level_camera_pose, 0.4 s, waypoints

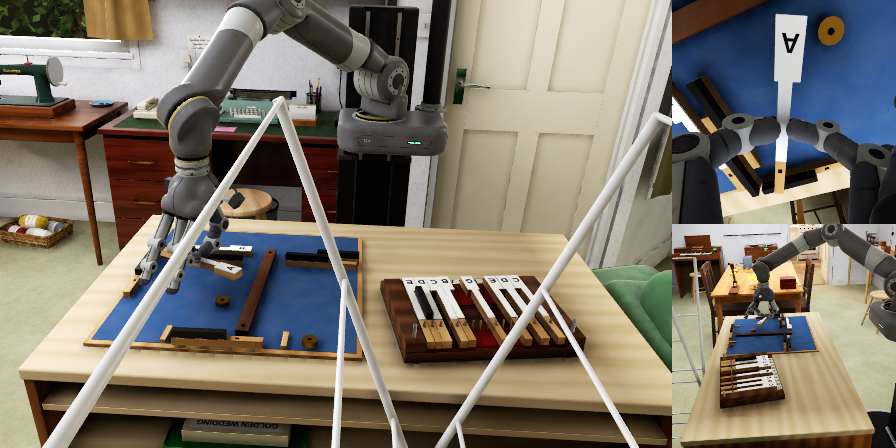R -245 503 921, 0 100 0, -45 0 -89, 4, tips 0 -15 158, 30 109 168, 0 12 160, -30 113 166. Base. Camera 570, 1 42 91, 100 -3 0
R439626480500600500455500411004t500500500i500500500m500500500r500500500 B500500500

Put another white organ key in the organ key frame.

R441623480500600500458500409000t500505497i500514489m500491495r500511492
